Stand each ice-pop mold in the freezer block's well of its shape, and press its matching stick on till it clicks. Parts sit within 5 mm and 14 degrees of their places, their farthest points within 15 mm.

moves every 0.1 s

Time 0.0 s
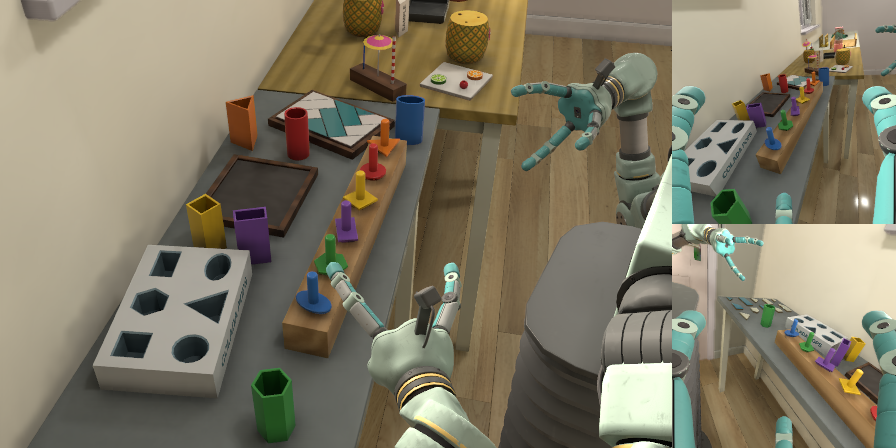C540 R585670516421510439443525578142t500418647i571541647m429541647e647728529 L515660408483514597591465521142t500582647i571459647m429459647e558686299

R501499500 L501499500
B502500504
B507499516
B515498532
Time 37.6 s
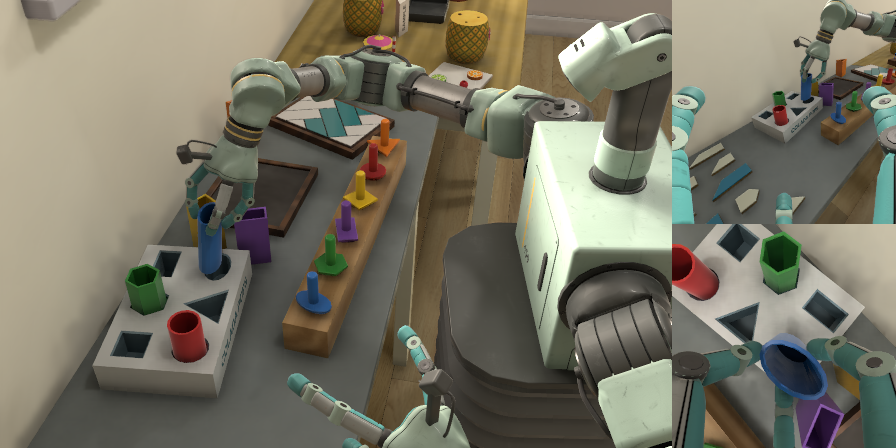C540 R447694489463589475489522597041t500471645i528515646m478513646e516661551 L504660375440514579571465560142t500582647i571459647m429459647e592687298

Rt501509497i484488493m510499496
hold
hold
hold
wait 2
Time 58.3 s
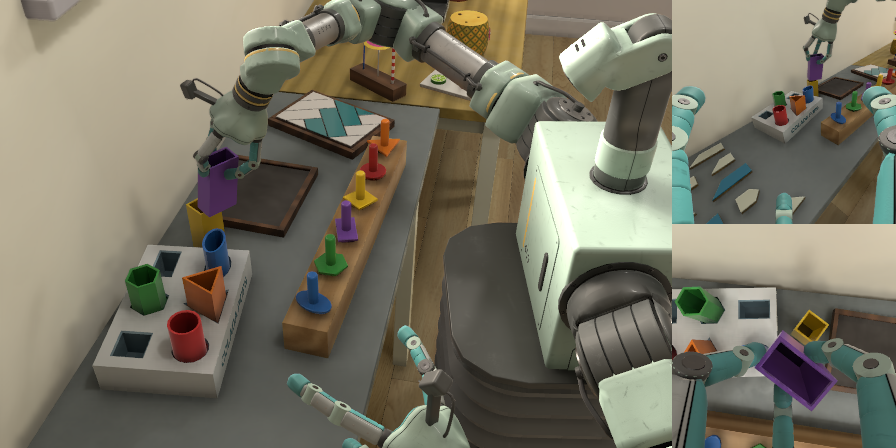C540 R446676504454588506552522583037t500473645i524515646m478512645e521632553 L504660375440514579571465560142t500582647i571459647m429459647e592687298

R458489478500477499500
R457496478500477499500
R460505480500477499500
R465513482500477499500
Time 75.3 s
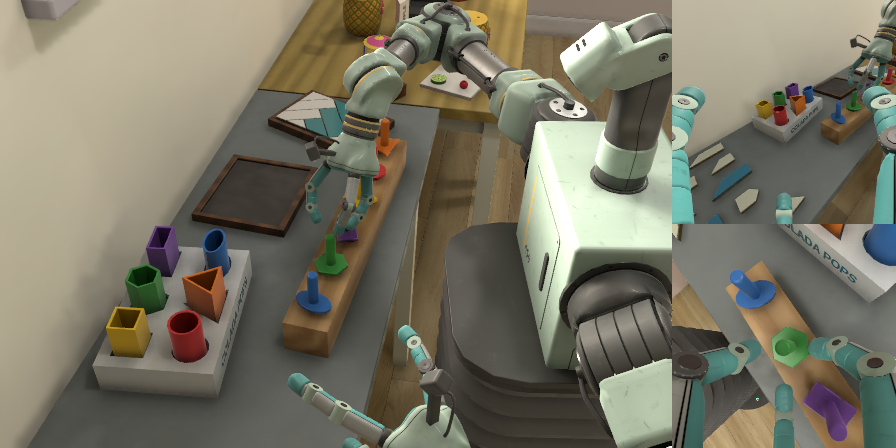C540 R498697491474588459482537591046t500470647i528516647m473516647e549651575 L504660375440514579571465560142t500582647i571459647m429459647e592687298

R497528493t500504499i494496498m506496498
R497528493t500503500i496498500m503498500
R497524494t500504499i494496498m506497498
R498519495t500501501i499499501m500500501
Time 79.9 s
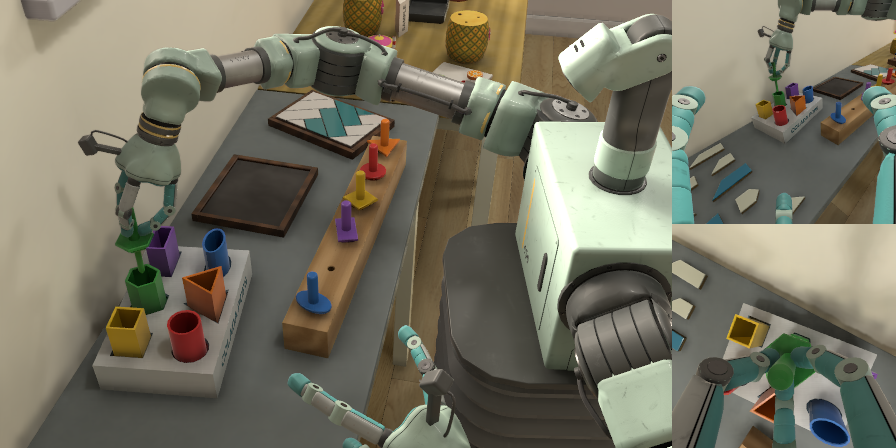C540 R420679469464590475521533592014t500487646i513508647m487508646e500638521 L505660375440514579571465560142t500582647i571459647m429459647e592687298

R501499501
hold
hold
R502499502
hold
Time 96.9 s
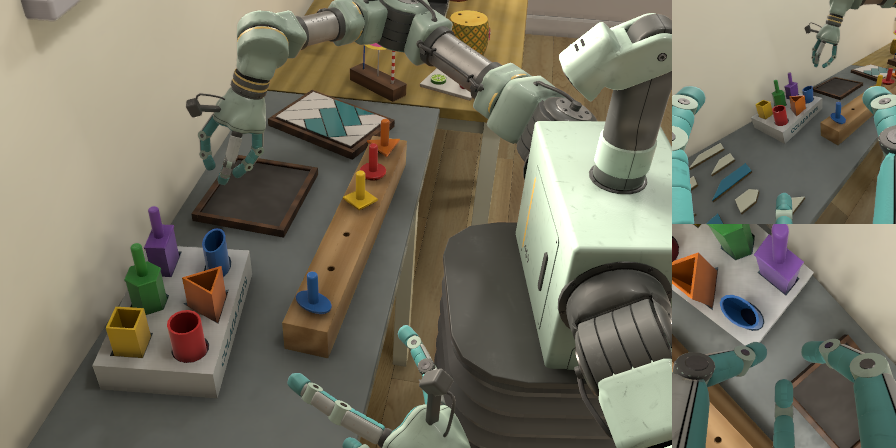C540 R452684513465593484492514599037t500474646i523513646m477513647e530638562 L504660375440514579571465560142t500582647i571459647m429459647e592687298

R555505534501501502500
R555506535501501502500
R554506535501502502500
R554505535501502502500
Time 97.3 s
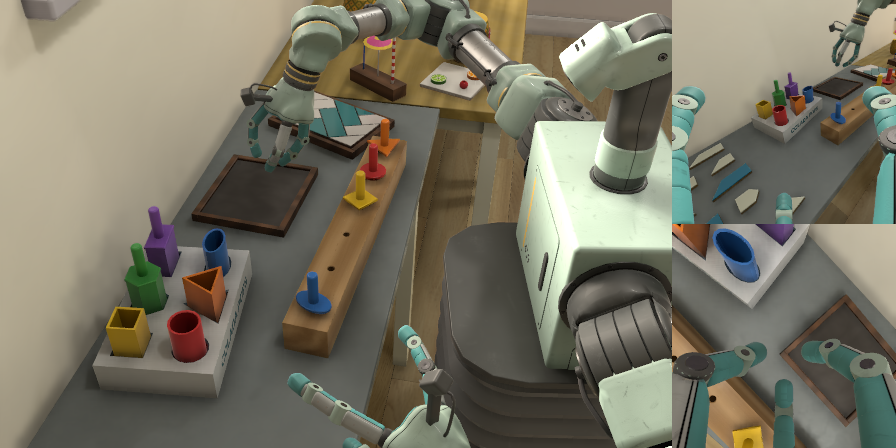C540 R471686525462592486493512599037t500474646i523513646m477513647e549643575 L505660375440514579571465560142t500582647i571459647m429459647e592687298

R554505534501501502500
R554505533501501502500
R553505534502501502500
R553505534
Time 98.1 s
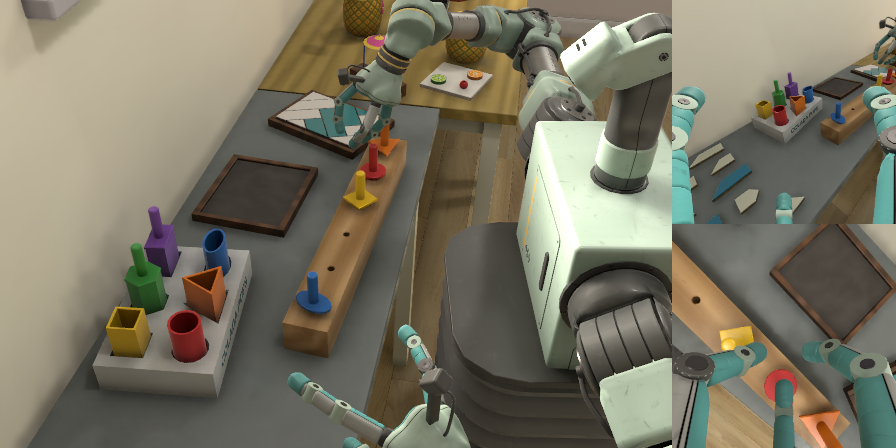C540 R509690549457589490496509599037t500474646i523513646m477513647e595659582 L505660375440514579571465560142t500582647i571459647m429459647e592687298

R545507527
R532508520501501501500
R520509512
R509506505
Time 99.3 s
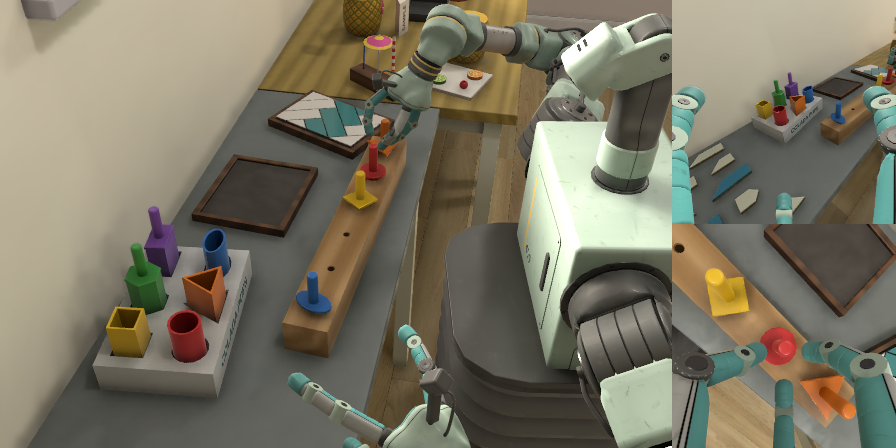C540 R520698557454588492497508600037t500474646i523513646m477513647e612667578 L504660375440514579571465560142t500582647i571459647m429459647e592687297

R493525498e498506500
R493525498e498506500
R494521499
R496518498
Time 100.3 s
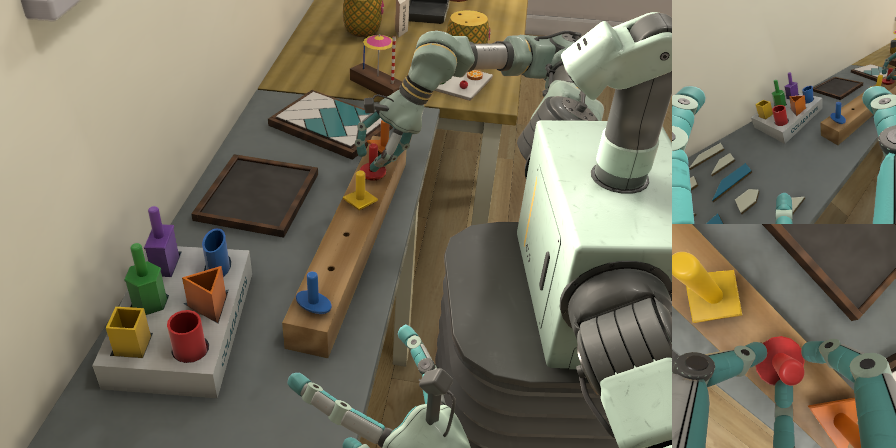C540 R517709556454588491497508600037t500474646i523513646m477513647e611668578 L504660375440514579571465560142t500582647i571459647m429459647e592687298

R501500500
Rt500504500i496498500m505497500
Rt500506500i496498500m505497500
Rt500506500i496498500m505497500
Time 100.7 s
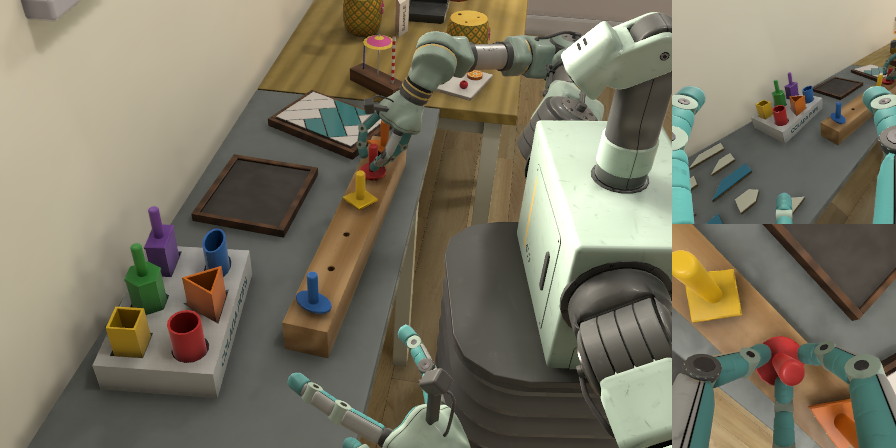C540 R517710556454588491497508600026t500479647i519511646m482510647e611669578 L504660375440514579571465560142t500582647i571459647m429459647e592686298

Rt500505500i496498500m505497500
Rt500505500i496498500m505497500
Rt500506500i496498500m505497500
Rt500501500i496497500m501499499
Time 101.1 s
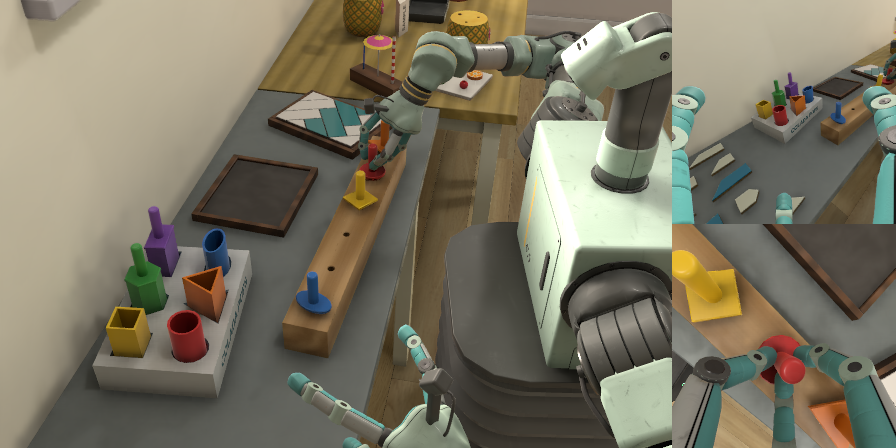C540 R517710556454588491497508600017t500484647i516509647m486508648e611668578 L504660375440514579571465560142t500582647i571459647m429459647e592686298

R500498500t500504498i496497498m506496497
R500493500t500509495i490494494m512493493
R500485500t500513493i486492491m516491490
R501473500t500510495i489494494m513493493
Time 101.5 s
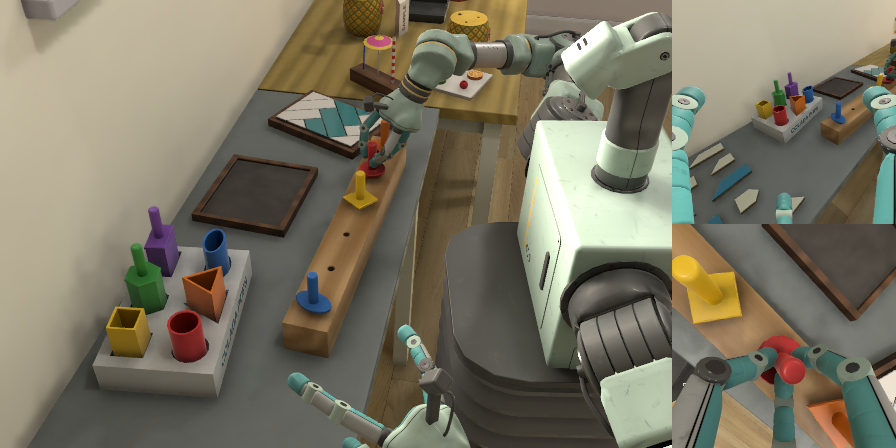C540 R517708556454588491497508600014t500485647i514508646m487507647e611668578 L504660375440514579571465560142t500582647i571459647m429459647e592686298

R501464499
R501457499i489493494m513492493e488493504
R501454499t500511495i488492493m514491492e486494505
R500448500500499500500t500512494i486491492m516490491
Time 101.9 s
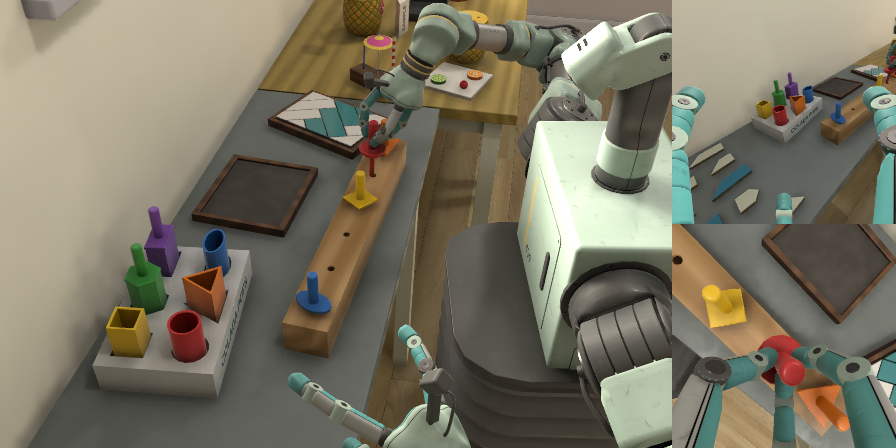C540 R517694556454588492497508600014t500485647i514508646m488507647e607665580 L504660375440514579571465560142t500582647i571459647m429459647e592687297

R499443497500498499500t500513493i485491491m516490490
R492445486500497499500
R483454471500497499500
R474471458500497499500
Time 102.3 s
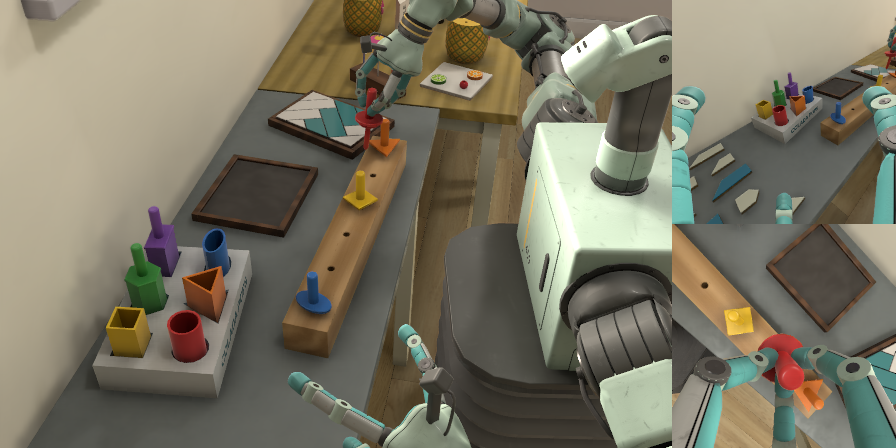C540 R514676552455589490494508600013t500486646i513508646m488507647e596659582 L505660375440514579571465560142t500582647i571459647m429459647e592687297

R467484450501497500500
R465495446500496500500t500511495i489492494m514491492
R465499445500497500500t500509496i491494495m511492493e443474495
R466501445500497500500e442473491
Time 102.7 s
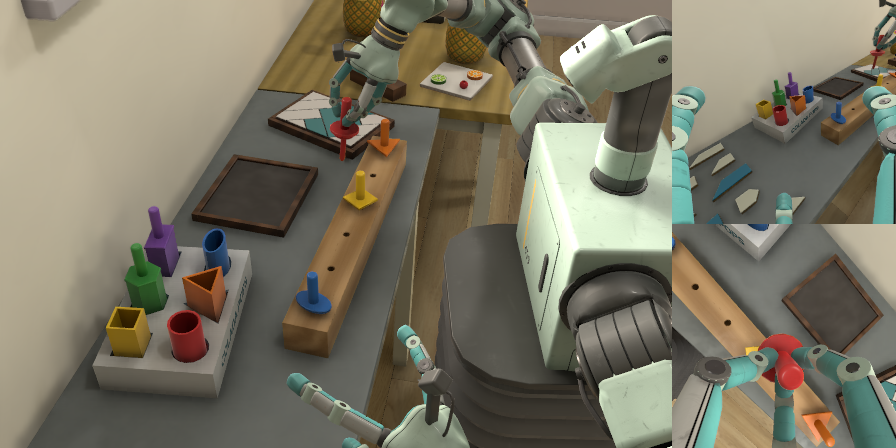C540 R502673534456589489491508599014t500485646i514508646m488507647e576650582 L504660375440514579571465560142t500582647i571459647m429459647e592687297

R466501446500497500500
R466502446500497500500
R465502446500497499500
R465502445500497499500
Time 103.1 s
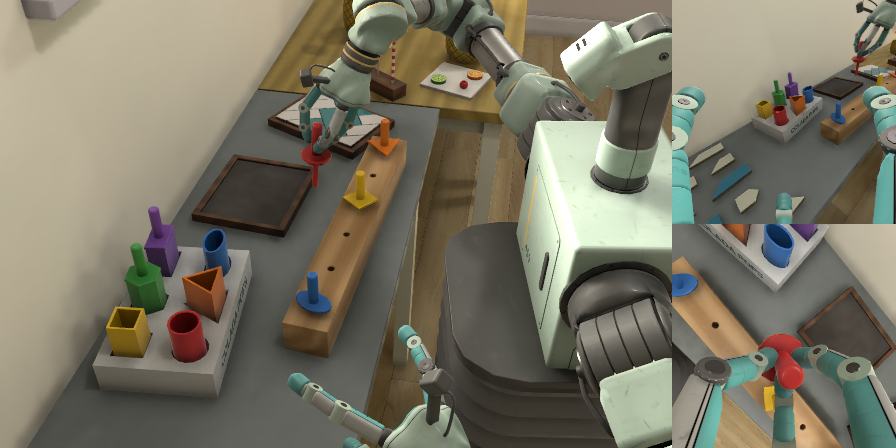C540 R489674515457590488487507599014t500485647i514508646m488507647e554641576 L504660375440514579571465560142t500582647i571459647m429459647e592687298

R465501446500497500500
R465501446499497500500
R466501446499497500500
R466501446500497500500
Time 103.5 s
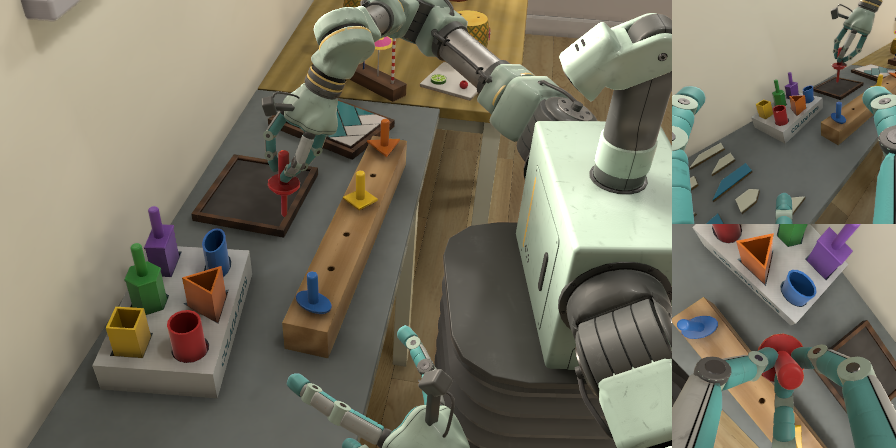C540 R476674496459590486484508598014t500485647i514508646m488507647e533637564 L504660375440514579571465560142t500582647i571459647m429459647e592687298

R466501446500497500500
R465501446500497500500
R465501446500497500500
R465501446500497500500
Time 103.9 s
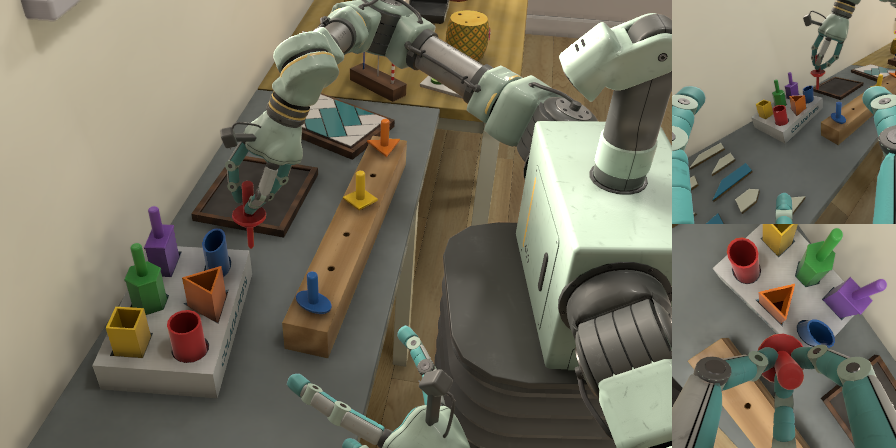C540 R463675476460590485480507598014t500485647i514508646m488507647e516634548 L504660375440514579571465560142t500582647i571459647m429459647e592687298

R466501447500497500500
R466501447500497500500t500511494i490492494m513491492
R466501448500497500500t500512494i488491493m514490491
R468502450500497501500t500513493i487491492m516489490
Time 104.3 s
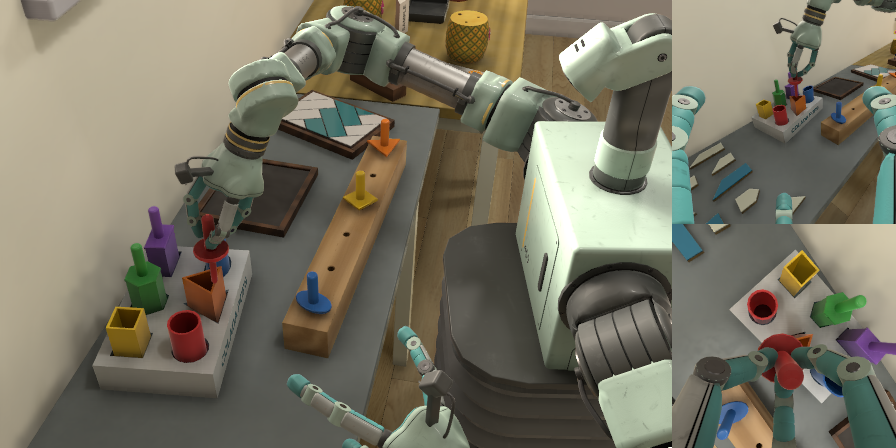C540 R451676457462591484477507597014t500485646i514508646m488507647e504633529 L504660375440514579571464560142t500582647i571459647m429459647e592687298

R471503456499497501500
R479506468
R488508481499498500500
R496506493500499500500t500511495i489492494m513491492
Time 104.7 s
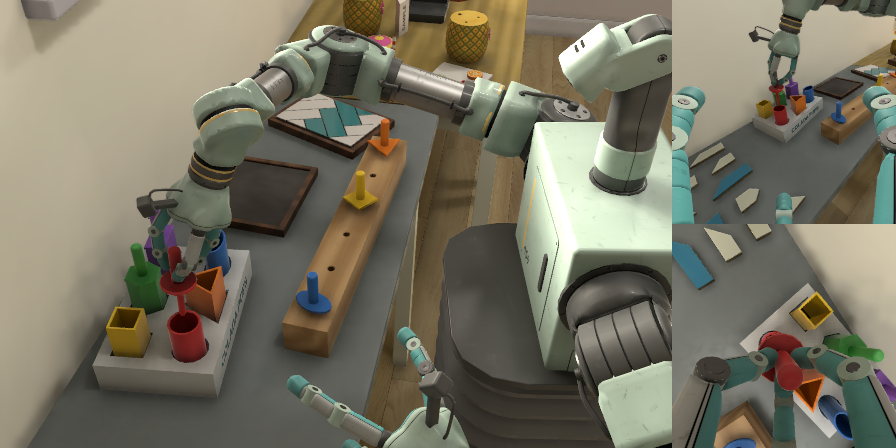C540 R442679444462591483474507596013t500485646i514508645m488507647e499635515 L504660374440514579571464560142t500582647i571459647m429459647e592687298

Rt500509496i492494496m511492494
R501499501
hold
hold
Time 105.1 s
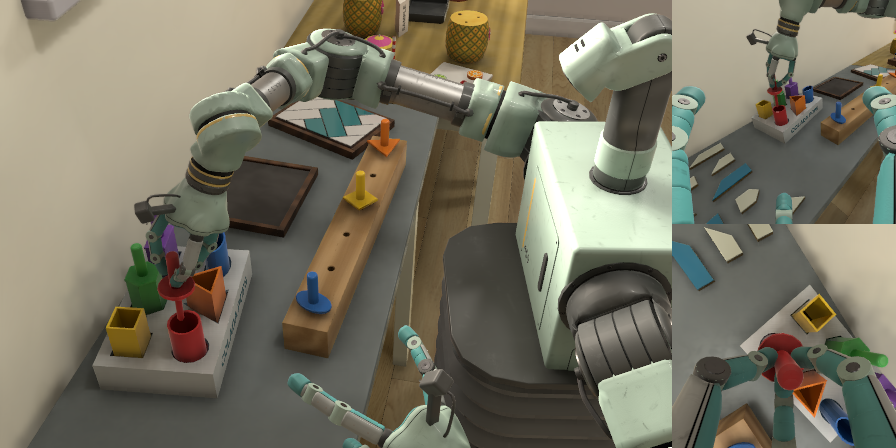C540 R442679443462591483474507596014t500485647i514508646m488507647e498635514 L504660375440514579571465560142t500582647i571459647m429459647e592687298

R500501502500499499500
R499506503500498497500
R499517503500497497500
R500527502500498497500
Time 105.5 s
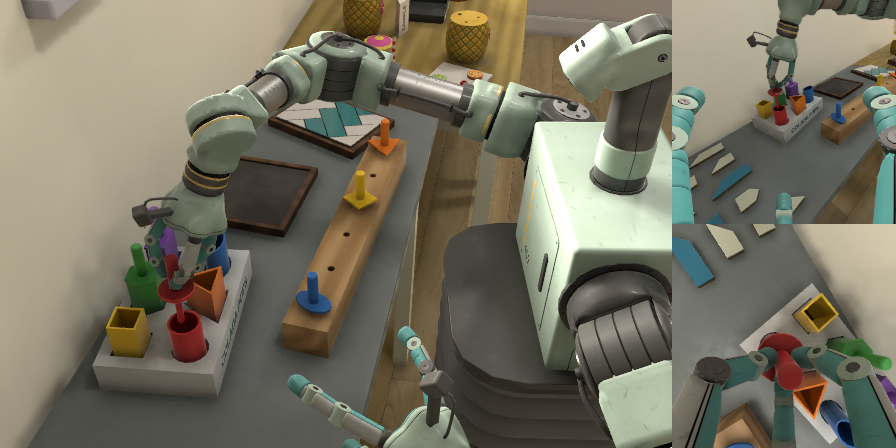C540 R441682443465592482472508596014t500485647i514508646m488507647e498637514 L504660375440514579571464560142t500582647i571459647m429459647e592687298

R501533502
R501533502
R502527501
R502521501
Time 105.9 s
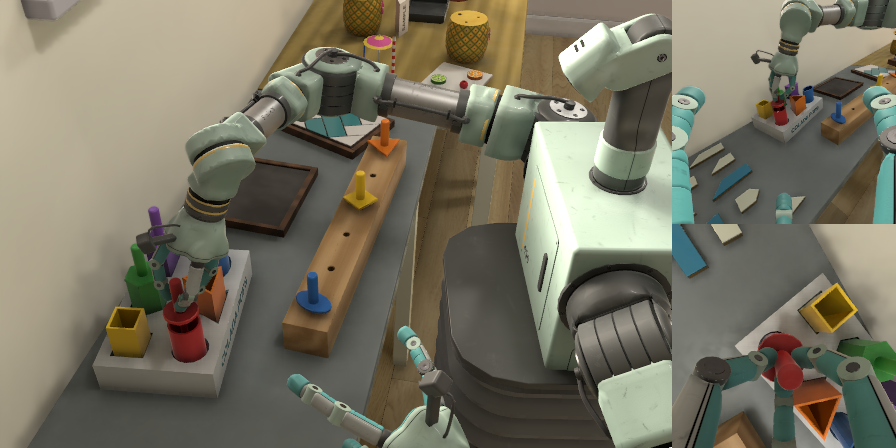C540 R441694444466592482471508595014t500485647i514508646m488507647e497644515 L504660375440514579571465560142t500582647i571459647m429459647e592687298

R502515501
R502515502
R501516502
R501519502t500510495m510491493
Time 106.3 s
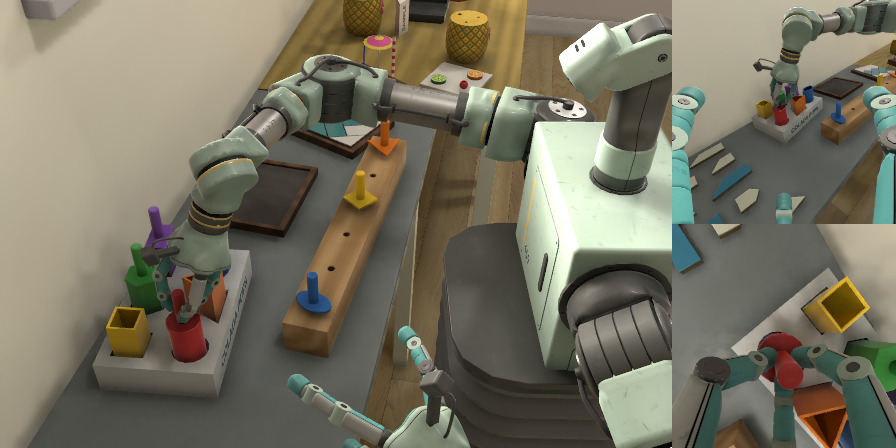C540 R441698444466592482471508595014t500485647i514507646m488507647e497647515 L505660375440514579571465560142t500582647i571459647m429459647e592687298

R502524503t500511495i489493495m511490493
R502527503t500512495i486493493m514492492
R501527503t500513494i484493492m515491491
R500525502
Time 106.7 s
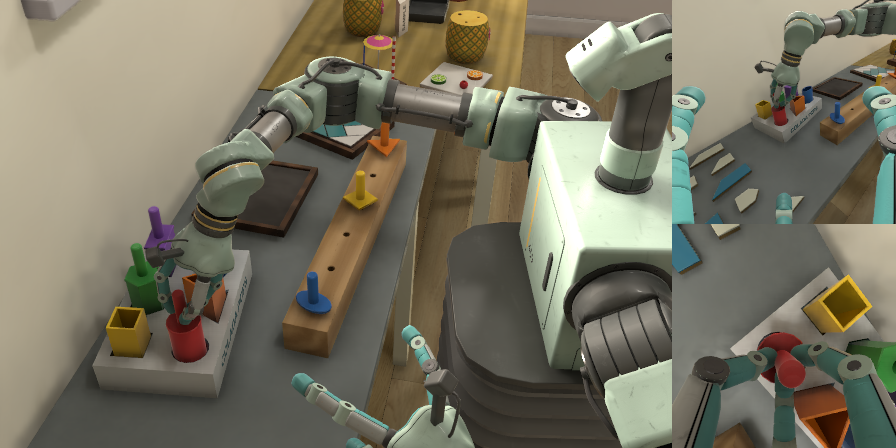C540 R441700444464591481471509595013t500485646i516506645m491506644e497649516 L505660375440514579571465560142t500582647i571459647m429459647e592686298

R500519502m513492493
R500513501
R499508500
R500504500
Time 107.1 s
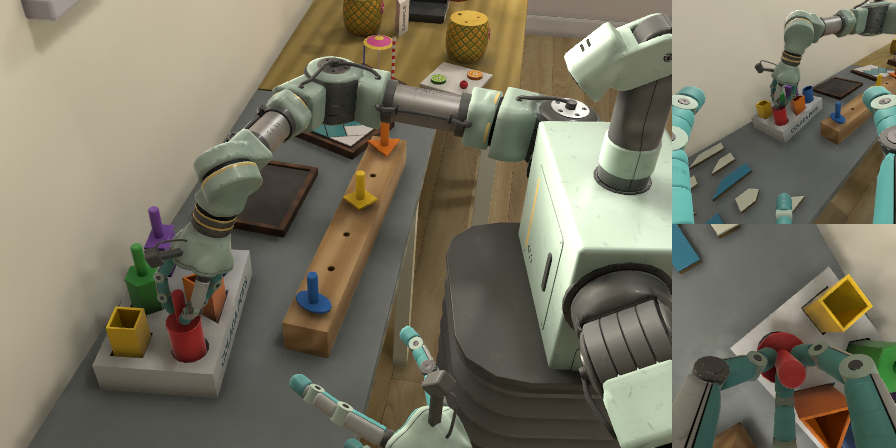C540 R441699444465592481471509595013t500485646i516507645m491506645e497648516 L505660375440514579571465560142t500582647i571459647m429459647e592686297

R500504500
hold
hold
R501500501t500510496i488494495m511493494
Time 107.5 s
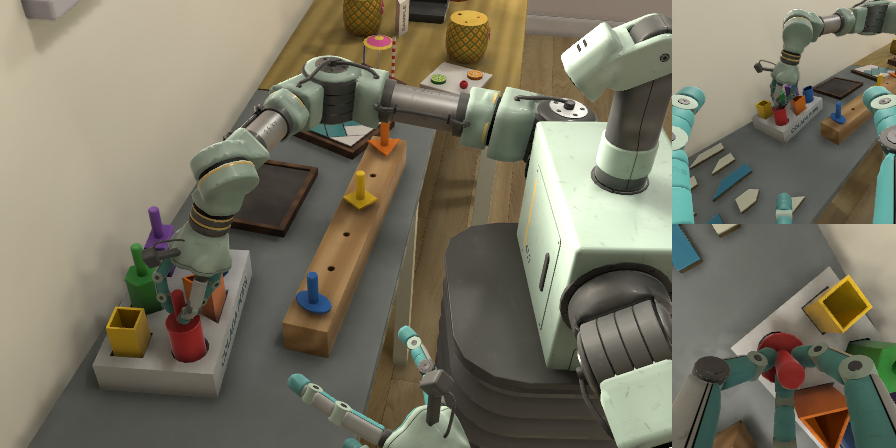C540 R441699444466592482471508595013t500485646i515507645m490507645e497647515 L505660375440514579571465560142t500582647i571459647m429459647e592687298

R501496501t500503498i496498498m504498498
R501494501t500499500i501500500m499500500
R501493500t500498500i502501500m498501500
R502488500t500497500i502501500m497501500
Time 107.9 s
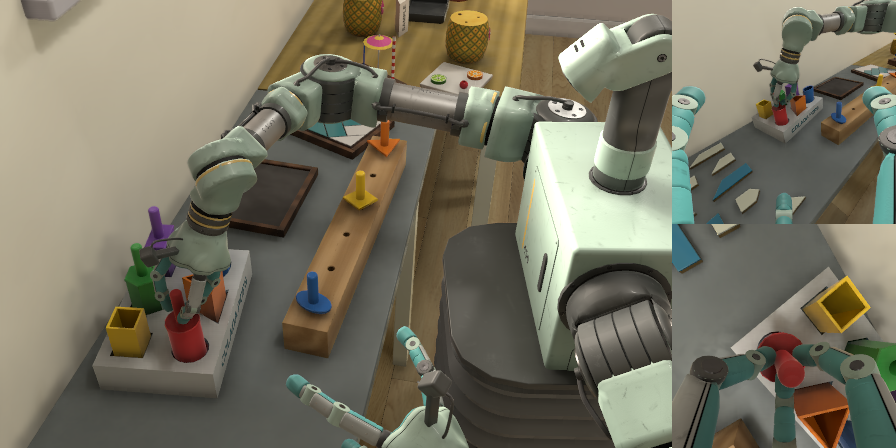C540 R441698444466592482471508595017t500483647i517508646m489507646e497646515 L504660375440514579571464560142t500582647i571459647m429459647e592687298

R502481501t500496500i503502500m497502500
R502466501t500492500i507505501m490506501
R504456503499499500500t500493500i506505501
R518460510498497500500t500495500i503503501m492504501
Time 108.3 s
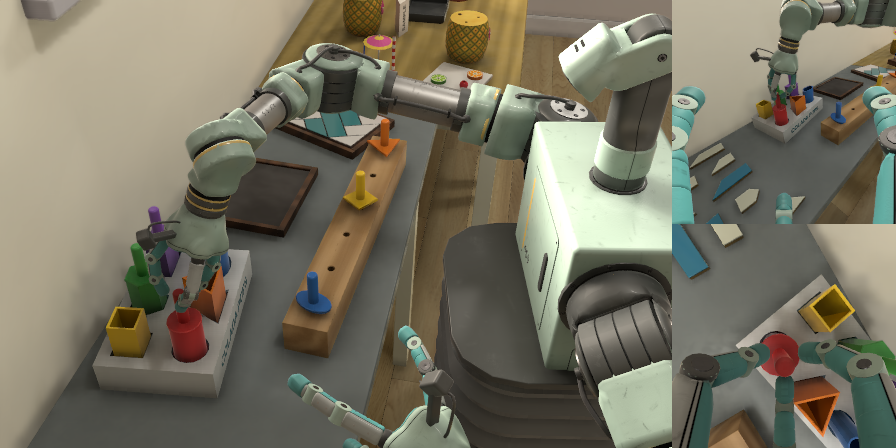C540 R441689444466592482471508595032t500476647i522512646m481512646e498640515 L504660375440514579571465560142t500582647i571459647m429459647e592687298

R535474519496495499500
R550493527495494499500t500499500
R556503531495494499500
R559511532495494499500
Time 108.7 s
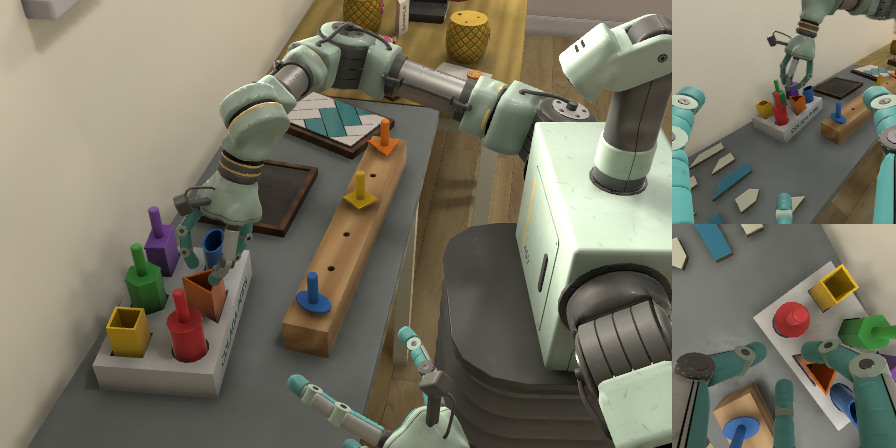C540 R456683451468591475465513593037t500474647i523513647m477513647e503639529 L504660375440514579571465560142t500582647i571459647m429459647e592687298

R560512531495494499500e524521549
R561513530495494499500i500501500
R560513530496494499500
R557513530496494499500
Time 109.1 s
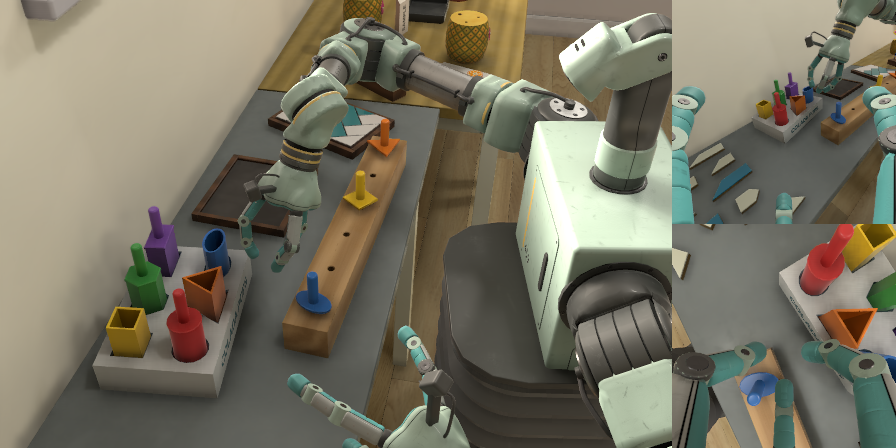C540 R476688461470590468459519589037t500474647i523513647m477513647e513645547 L504660375440514579571464560142t500582647i571459647m429459647e592687298

R551513527496494498500
R538513520
R524513512498497499500
R511508506
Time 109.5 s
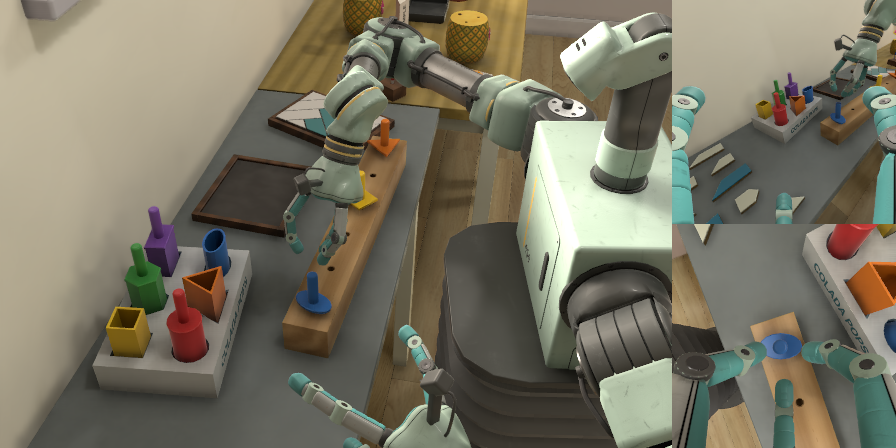C540 R491692469473589463454522586037t500474647i523514647m477513647e522650558 L505660375440514579571465560142t500582647i571459647m429459647e592687298

R504504502
hold
hold
hold
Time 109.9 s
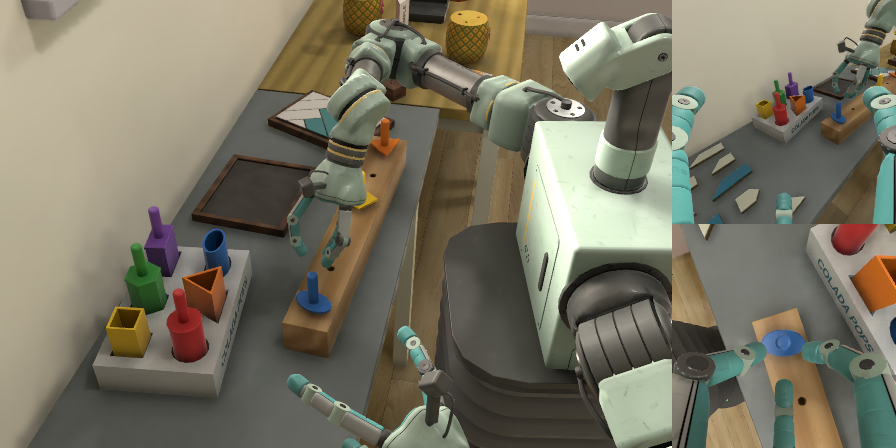C540 R492694469474589462454523586037t500474647i523514647m477513647e523651559 L504660375440514579571464560142t500582647i571459647m429459647e592687298

R501504499499500500500
R500510497
R498519495
R497524493499501500500
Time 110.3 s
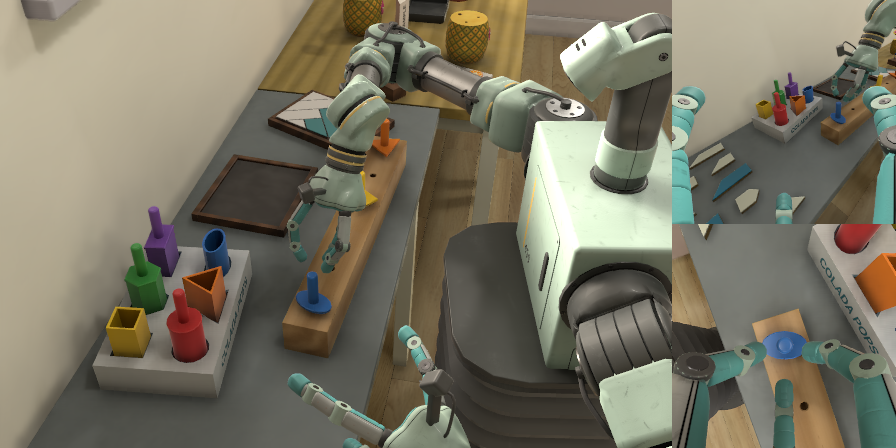C540 R491697468474588461454523585037t500474647i523514647m477513647e523654558 L505660375440514579571465560142t500582647i571459647m429459647e592687298

R496526493
R496526493
R497522495500500500500
R498517496
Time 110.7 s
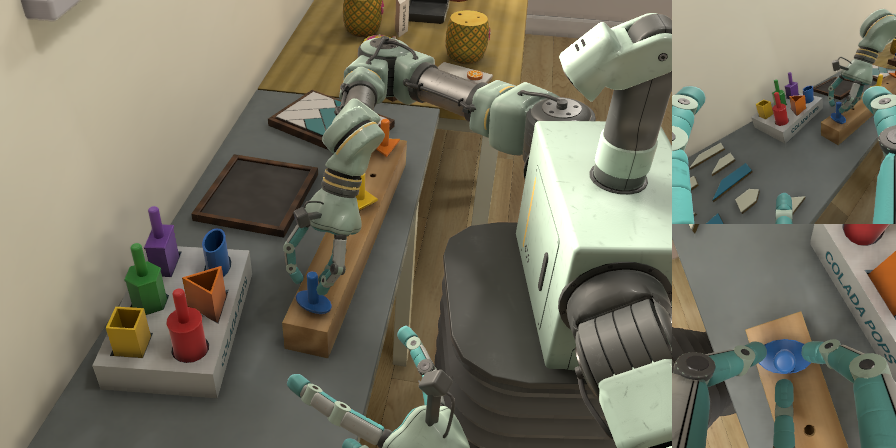C540 R490706465474588461454524586037t500474647i523514647m477513647e521660556 L504660375440514579571464560142t500582647i571459647m429459647e592687298

R500510498
hold
R501500501
hold
hold
